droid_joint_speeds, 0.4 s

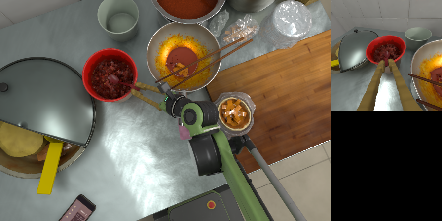R joints 6 24 136 44 54 122, 834 59 989, 63 50 -60, 61 -79 -1, 8. Torso joints 199. Camera 622 60 1841, 14 -7 -99, -37 -93 1

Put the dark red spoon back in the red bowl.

[0.00, 0.05, 0.07, 0.00, 0.00, 0.00, 1.00, 0.000]
